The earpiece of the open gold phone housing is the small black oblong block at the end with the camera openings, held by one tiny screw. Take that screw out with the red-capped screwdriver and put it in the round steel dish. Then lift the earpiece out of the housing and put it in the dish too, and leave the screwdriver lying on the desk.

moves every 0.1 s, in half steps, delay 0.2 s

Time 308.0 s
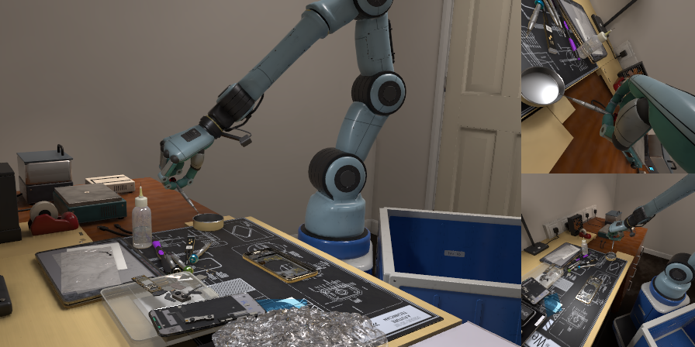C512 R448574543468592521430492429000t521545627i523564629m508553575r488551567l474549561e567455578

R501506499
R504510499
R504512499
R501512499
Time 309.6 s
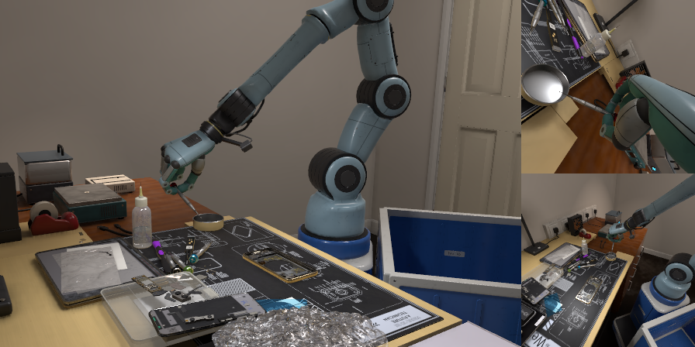C512 R448577542468592521430492429000t521545627i523564629m508553575r488551567l474549561e567458579

R494496505
R494496505
R494496505
R494494505
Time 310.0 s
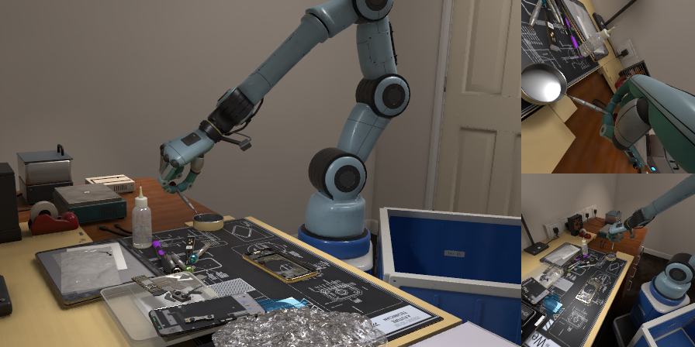C512 R447577543468592521430492429000t521545627i523564629m508553575r488551567l474549561e566457578

R494494505
R496490504
R497488503
R499482501
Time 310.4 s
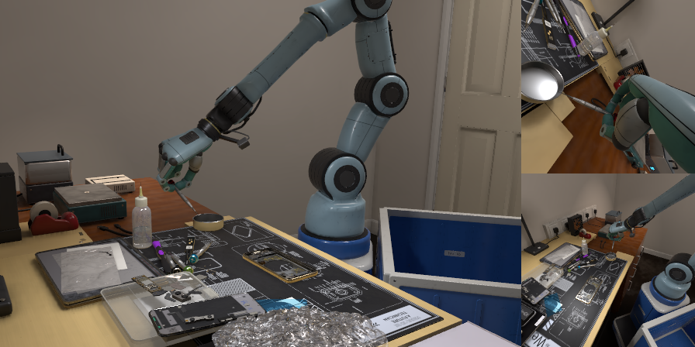C512 R446576544468592521430492429000t521545627i523564629m508553575r488551567l474549561e566456578

R499482501
R500486500
hold
hold
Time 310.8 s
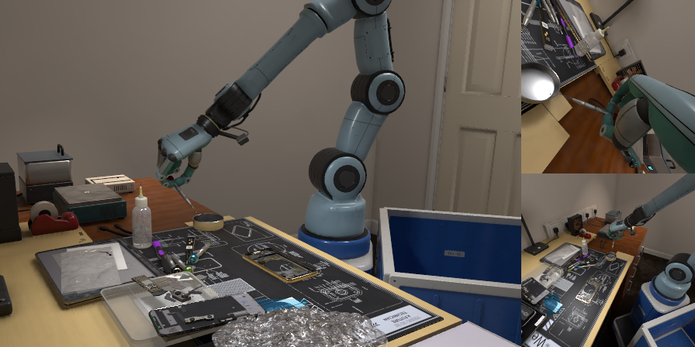C512 R446573545468592521430492429000t521545627i523564629m508553575r488551567l474549561e566454578

hold
hold
R506498492496502498500
R514496476494504497500
R523496457490506493500
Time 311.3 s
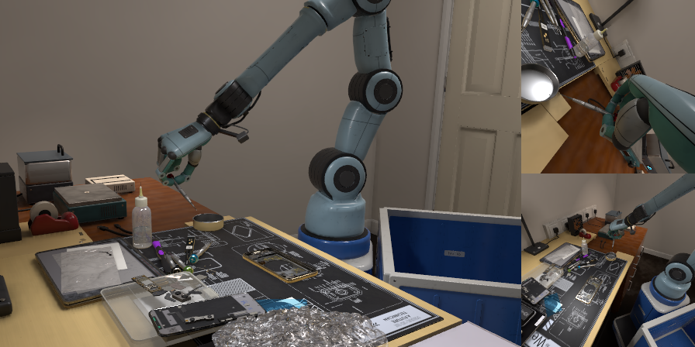C512 R446572544468592521430492429000t521545627i523564629m508553575r488551567l474549561e566453578

R533496442488510490500
R541500429485512487500
R547502421484514485500
R548508414482514484500
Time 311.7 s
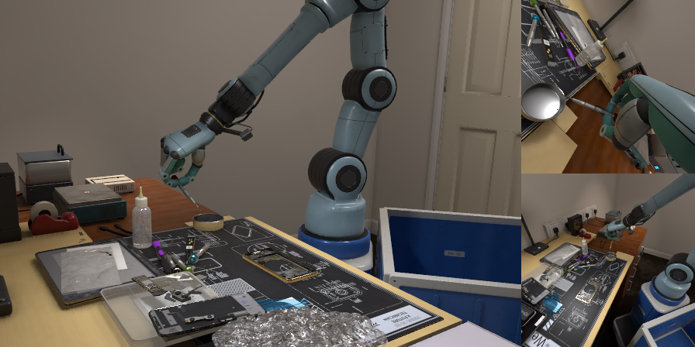C512 R451572537473595517426491433000t521545627i523564629m508553575r488551567l474549561e566451579

R548510414482514484500e484500507
R548512414481514485500
R548514414479514484500
R550518413479514484500
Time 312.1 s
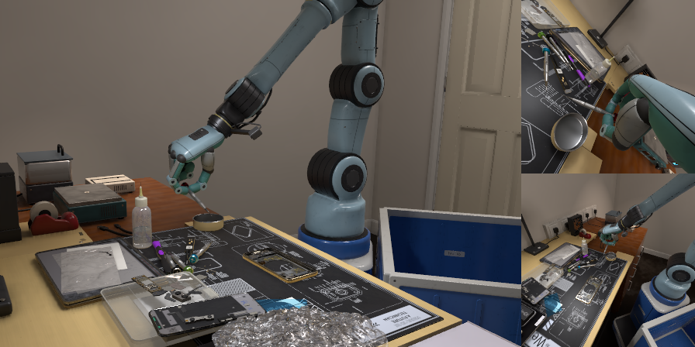C512 R459573522483598509420491441000t521545627i523564629m508553575r488551567l474549561e563448580

R548518414481514482500
R550520415482514484500
R548522417482514484500
R548524417482514487500
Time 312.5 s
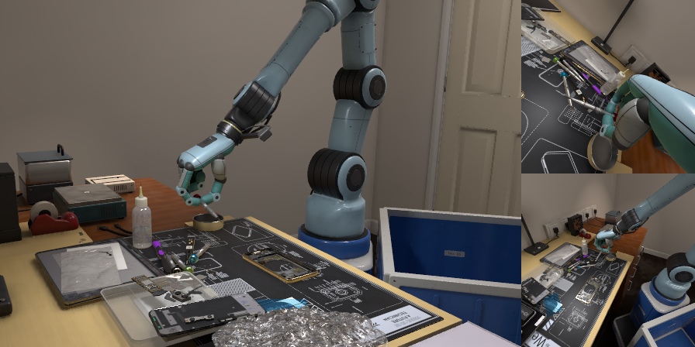C512 R468576506492600499414493449000t521545627i523564629m508553575r488551567l474549561e560451581

R547528418483512488500
R547536421488508492500e479536481
R545542425e478540474
R536548439e480540472
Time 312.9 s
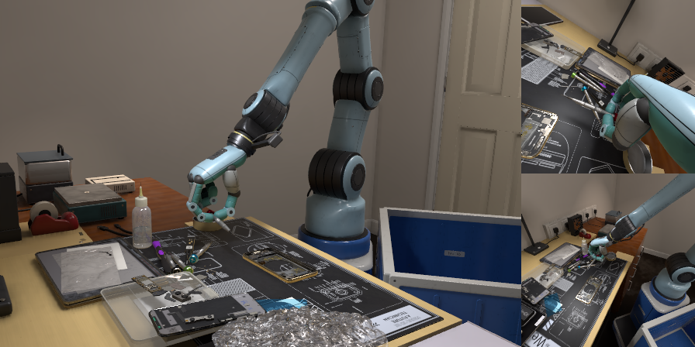C512 R477580491500599490410495457000t521545627i523564629m508553575r488551567l474549561e556453578

R526548454e483538472
R514542476499500499500e488532481
R506530489
R503518497
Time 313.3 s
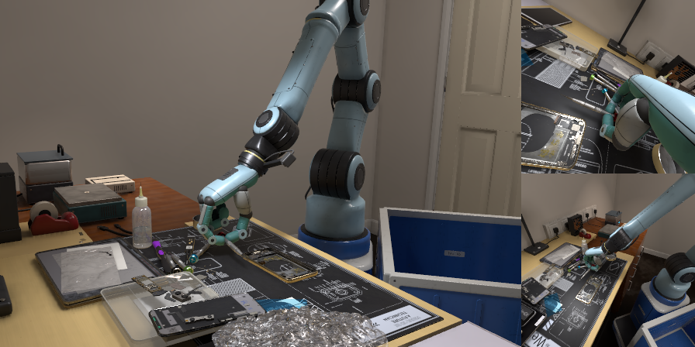C512 R483589481501599488409496458000t521545627i523564629m508553575r488551567l474549561e552460573

hold
hold
hold
hold
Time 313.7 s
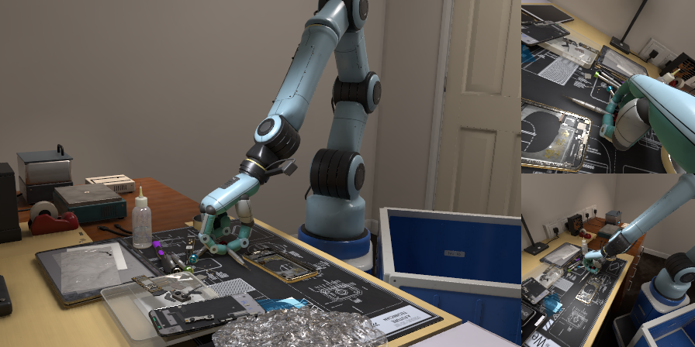C512 R484592480501599488409496458000t521545627i523564629m508553575r488551567l474549561e551463571

R500502500
R500504500
R500506500
R500506500
hold
R500504500
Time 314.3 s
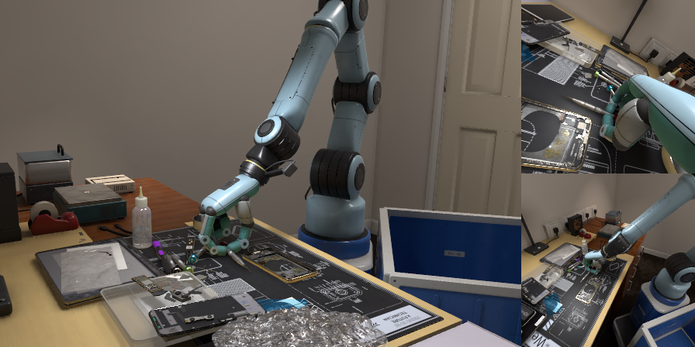C512 R484592480501599488409496458000t521545627i523564629m508553575r488551567l474549561e551463571

R500504500
R500506500
R500500500
hold
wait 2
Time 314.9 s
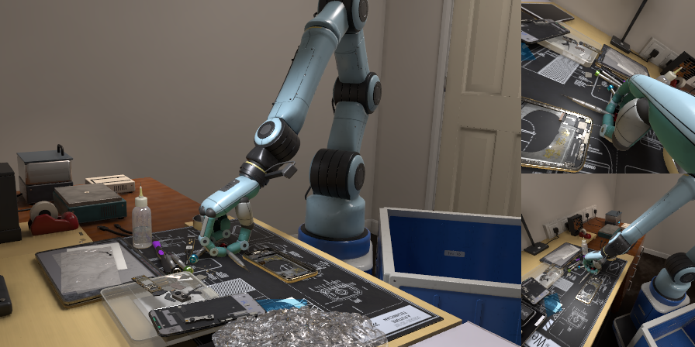C512 R484593480501599488409496458000t521545627i523564629m508553575r488551567l474549561e551464571

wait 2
Rt502512494i502488493
Rt501505498i501495498
Rt500499500i499500500
hold
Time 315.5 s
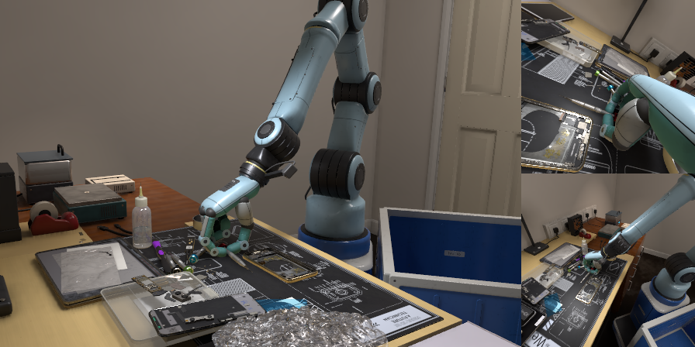C512 R484593480501599488409496458000t521545627i524564630m508553575r488551567l474549561e551464571

Ri499501500
Rt501500500
Rt500498500i500502500
Rt500493500i499508499m500499503r500499502l500499502
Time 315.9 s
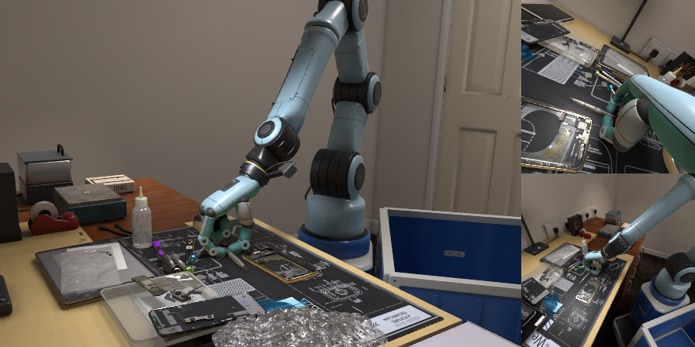C512 R484593480501599488409496458000t521543627i522566630m508553575r488551567l474549561e551464571

Rt500492500i499510499m500499507r500497504l500499504
Rt500492501i499507500m500498509r500498508l500499503
Rt500494501i500501500m500500507r500498506l501498506
R500494500t500496502i500499501m500500506
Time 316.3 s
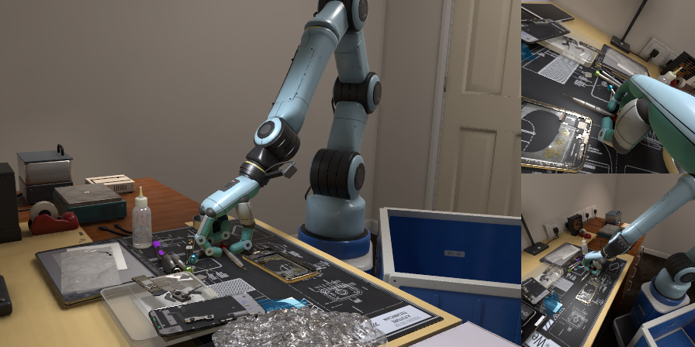C512 R484593480501599488409496458008t521537627i521574629m508552580r488549570l474548564e551464571

R500486500t500497501r500500502l500500503
R501466499t500499500i500499500r500500502l500500502
R506444495t500503500r500500502l500500502
R517418486t500505500m499500501r500500502
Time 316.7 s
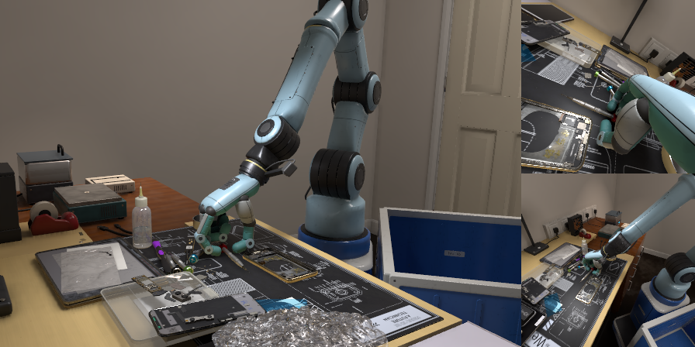C512 R484592480501599488409496458012t521533628i521574630m508551587r488548576l474547568e551463571

R528402477r500500502l501500501
R526422478
R516458488
hold
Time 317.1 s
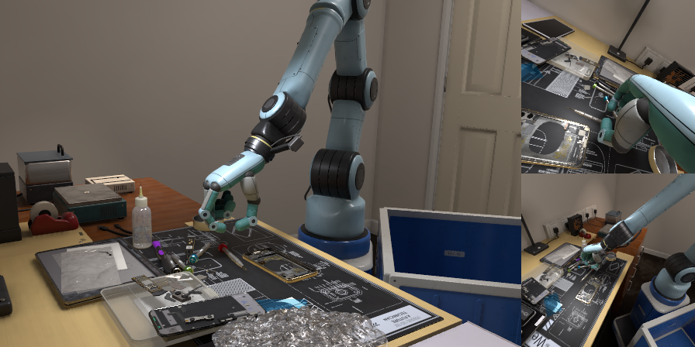C512 R487577477501599487409495458007t521537628i521574630m507551588r489548578l475547570e553456575

hold
hold
R500498500t500500501i500501502
Rt500495508i498508510
Rt499479518i496526519
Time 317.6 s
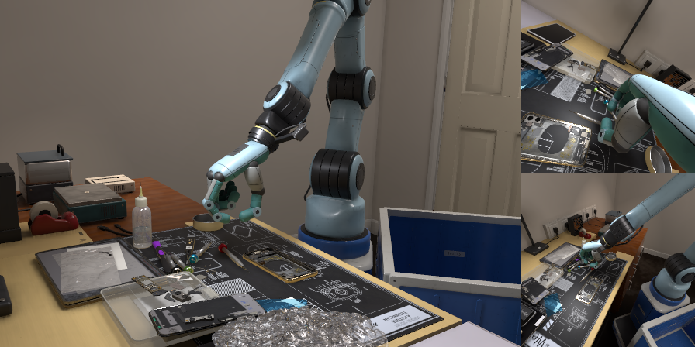C512 R488575476501599488409496458007t521537628i521574630m507551588r489548578l475547571e554454577

Rt501460518i497536516
Rt498460509i499536505
Rt497474500i501519499
Rt497489498i501510498
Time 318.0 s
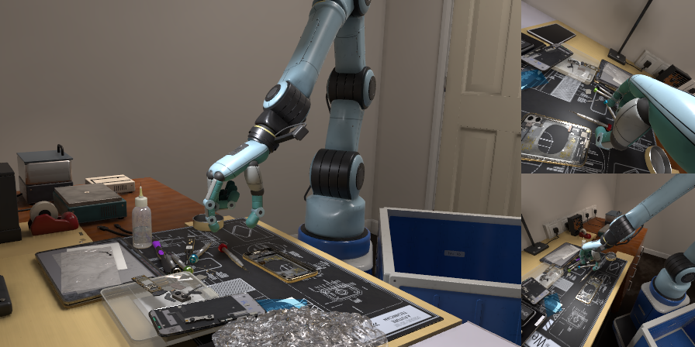C512 R488574476501599488409496458044t521514647i517602649m507551588r489548578l475547571e554454577

Rt499495499
hold
Rt500504501i500499500
R503500497500498500500t500509501i500496501
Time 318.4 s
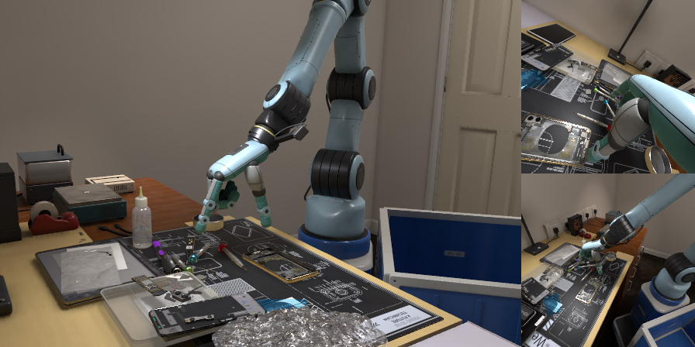C512 R488574476501599488409496458082t518488647i518624648m507551588r489548578l475547571e554454577

R507500493t500512501i500493501
R515500489501498501500t500511500i500491501
R523500484501496501500t500510500i500491500
R530500480503496503500t499510500i499491500
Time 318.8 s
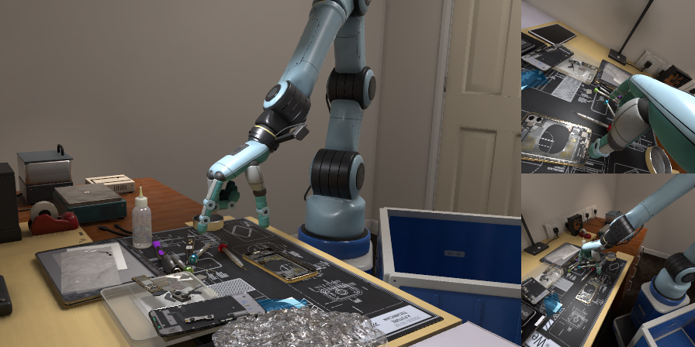C512 R489574476501599488410496457071t518496648i518619649m507551588r489548578l475547571e554454577

R533500477504494502500t500511500i500490500
R538500476504494502500t500511500i500490500
R538500476503494500500t500510500i500490500
R538500476501494501500t500509500i500490500e499506496
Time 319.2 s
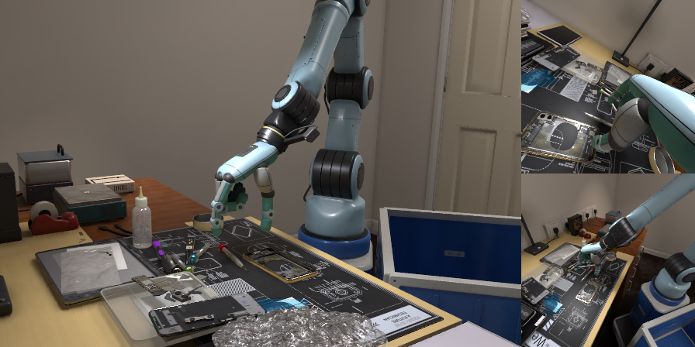C512 R493574473500599489411495455051t518510648i518606649m507551588r489548578l475547571e554454576

R536500474501494501500t500509500i500489500e497506494
R536500474504494502500t500509500i500489500e497506491
R538502476504494502500t500509500i500489500e496502487
R539502475504494502500t500510500i500489500
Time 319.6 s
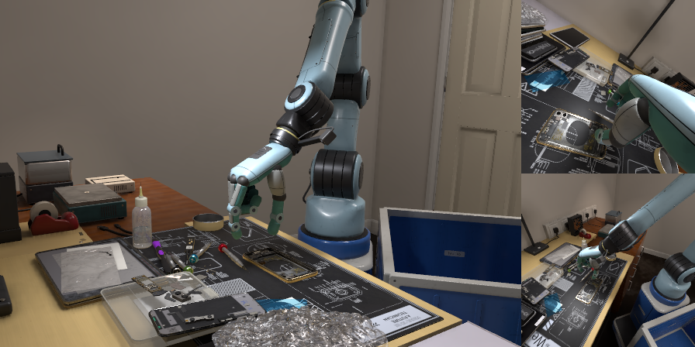C512 R500574468499600491412495452032t518522648i518592649m507551588r489548578l475547571e553454575

R538504476503494500500t500510500i500489500
R538504476503494500500t500511500i500489500
R538506476501494501500t500509500i501489500
R536506477503494503500t501505498i501493498
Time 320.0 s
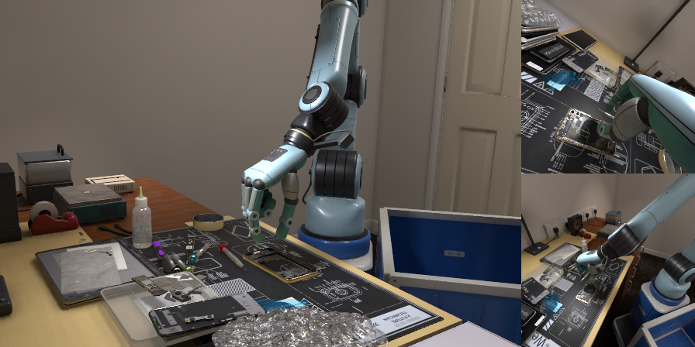C512 R506575464498600494414495449013t518534648i518579649m507551588r489548578l475547571e552455572

R536508477503492503500t500500499i500498500
R536510477t500501500i500499500
R535516479503494500500t500509498i501491498m500500498r500500499l500500499
R530518480503494500500t502521493i503479492m501500496r500500496l500500497
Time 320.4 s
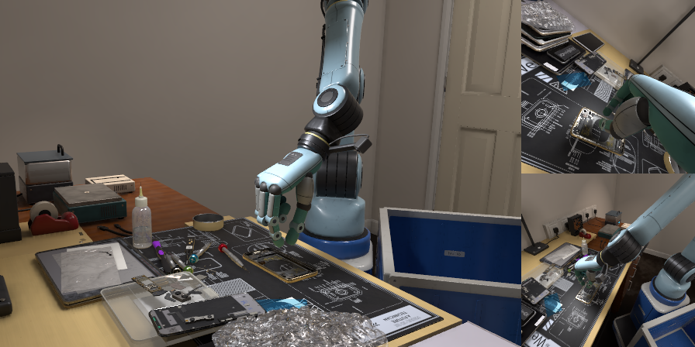C512 R513576460497600495416495446000t518542647i519568649m507552588r489548578l475547571e552455569

R523520484503494500500t500498501i500502501m500500501r499500500l500500501
R517516489t500497501i500503501m500500501r500500501l500500501
R510514493501498501500t500495502i499506502m500500502r500500502l500500502
Ri499503501r500500501
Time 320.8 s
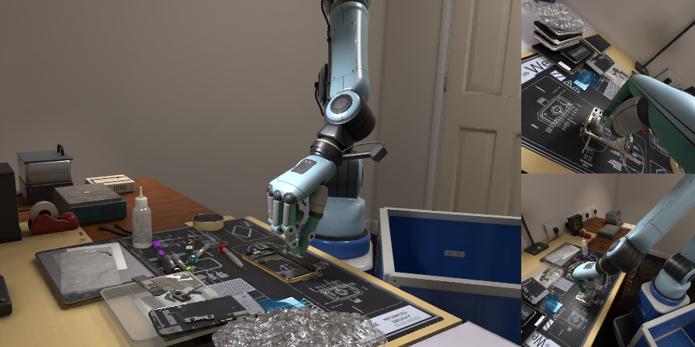C512 R518579457497600497418495443000t518548646i520562648m507551586r488548576l475547569e552455564

hold
hold
Rt500501500
R500504500
